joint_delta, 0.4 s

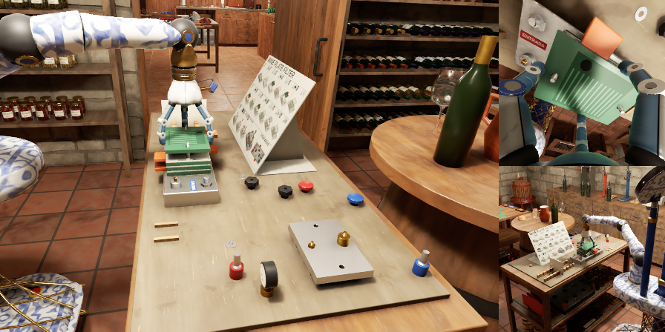R joints 36 61 68 60 126 -88 -72, 639 -78 130, -1 1 -100, -1 -100 -1, 120, tips 0 -68 148, 60 33 148, -59 33 147. Torso joints 482. Base. Camera 594 -962 479, 22 87 -45, 97 -23 4

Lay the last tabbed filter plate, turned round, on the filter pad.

R503506497511496512504485t500523501i455481497m543482497 B500500500
